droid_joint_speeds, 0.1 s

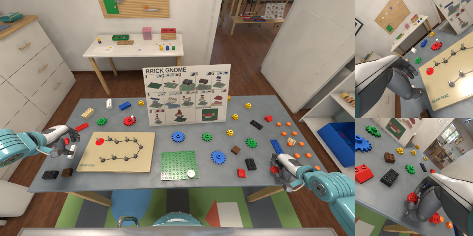R joints -27 36 13 116 28 -49 15, 335 -411 26, 1 0 -100, 99 -10 1, 15, tips 17 25 107, 17 67 107, 6 43 65. L joints -25 75 7 128 33 -54 57, 390 400 145, 1 0 -100, -99 -15 -1, 38, tips 15 -20 124, 24 -73 125, 6 -73 125. Torso joints 324. Base. Head 0 52. Camera 138 0 633, 62 0 -78, 0 -100 0

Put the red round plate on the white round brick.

[-0.02, 0.08, 0.12, 0.77, -0.03, -0.75, 0.30, 0.99, 0.000, 0.000, 0.000, 0.000, 0.000, 0.000, 0.000, 0.000, 0.000, -0.01, 0.00, 0.01, 0.00, 0.00, 0.01, 0.00, 0.60, 0.000, 0.000, 0.000, 0.000, 0.000, 0.000, 0.000, 0.000, 0.000, 0.000, 0.000, 0.000, 0.00, 0.00, 0.00]
